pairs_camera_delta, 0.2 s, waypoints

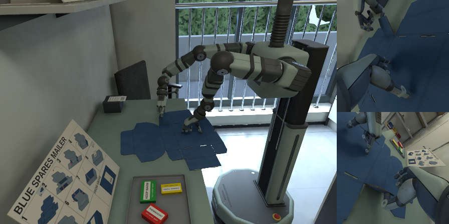R -31 21 1271, -1 93 37, -12 36 -92, 31, tips 12 10 91, 13 70 91, 5 36 62, -9 34 55. L 126 110 1201, 14 86 48, 97 -2 -25, 61, tips 13 11 103, 11 -90 103, 5 -36 62, -8 -33 56. Base. Camera 693, -2 -88 -48

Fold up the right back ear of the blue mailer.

R: position x=+3 y=+29 z=-15 rotation rx=+3.8 ry=+1.0 rz=-0.9 grip=-1 thumb thumb_x=+3 thumb_y=+0 thumb_z=-1 index index_x=+0 index_y=+0 index_z=+0 middle middle_x=+0 middle_y=+0 middle_z=+0 ring ring_x=+0 ring_y=+0 ring_z=+1 | L: position x=+0 y=+4 z=+2 rotation rx=-0.2 ry=+0.6 rz=-0.7 grip=-1 thumb thumb_x=+0 thumb_y=-1 thumb_z=+0 index index_x=+5 index_y=+0 index_z=+0 middle middle_x=+0 middle_y=+0 middle_z=+1 ring ring_x=+0 ring_y=+0 ring_z=+0 | base forward=+0 left=+0 turn_left=+0.0
